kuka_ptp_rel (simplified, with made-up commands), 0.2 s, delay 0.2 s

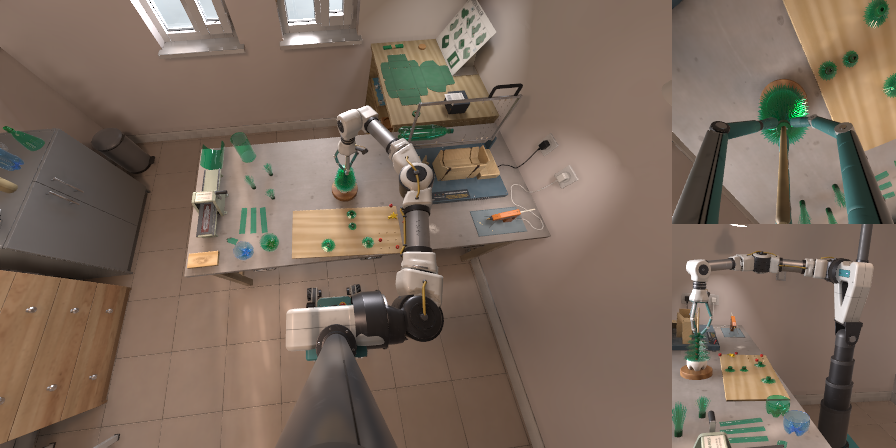R joints 93 16 -106 42 -77 81 83, 712 -101 208, 0 0 -100, -53 85 0, 22, tips 0 -17 199, 15 9 199, -15 9 199. Torso joints 413. Base. Camera 46 -10 1153, 37 -2 -93, -7 -100 0

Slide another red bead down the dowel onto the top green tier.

PTP_REL {A1 0.02, A2 -0.08, A3 0.01, A4 -0.14, A5 0.02, A6 0.06, A7 -0.06}
GRIP(28.8)
SET_thumb({thumb_x 0.0, thumb_y -1.2, thumb_z 0.0})
SET_index({index_x 1.1, index_y -0.1, index_z 0.0})
SET_middle({middle_x -1.0, middle_y 0.4, middle_z 0.0})
